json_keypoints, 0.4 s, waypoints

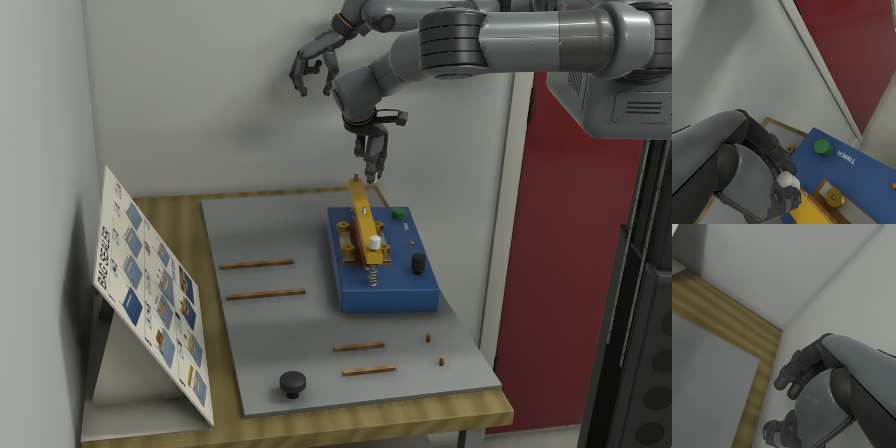R 560 -401 282, 0 0 -100, 100 -1 0, 34, tips 16 22 124, 26 72 125, 6 72 125, -13 40 67. L 446 -133 194, 0 1 -100, 30 95 1, 11, tips 17 -32 123, 25 -59 125, 6 -59 124, -14 -43 56. Base. Camera 591 1430 840, -4 -90 -44, -100 3 3
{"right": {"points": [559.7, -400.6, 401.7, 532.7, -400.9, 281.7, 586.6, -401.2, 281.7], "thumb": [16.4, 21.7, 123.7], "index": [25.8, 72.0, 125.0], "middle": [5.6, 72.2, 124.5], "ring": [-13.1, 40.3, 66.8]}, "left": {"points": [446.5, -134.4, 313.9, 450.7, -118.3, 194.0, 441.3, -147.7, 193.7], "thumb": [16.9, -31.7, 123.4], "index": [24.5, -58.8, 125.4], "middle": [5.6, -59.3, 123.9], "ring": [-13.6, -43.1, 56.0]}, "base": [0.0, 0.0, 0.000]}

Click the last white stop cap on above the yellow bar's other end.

{"right": {"points": [559.6, -400.7, 402.0, 532.5, -400.8, 282.0, 586.7, -401.2, 282.0], "thumb": [16.4, 21.9, 123.7], "index": [25.4, 72.8, 125.0], "middle": [5.6, 72.7, 124.5], "ring": [-13.1, 40.3, 66.9]}, "left": {"points": [467.6, -220.0, 315.9, 469.9, -208.9, 196.0, 465.5, -228.4, 195.8], "thumb": [19.0, -44.5, 119.6], "index": [23.6, -51.0, 123.2], "middle": [5.6, -55.5, 122.2], "ring": [-13.5, -43.2, 56.0]}, "base": [-0.1, 0.0, 0.000]}
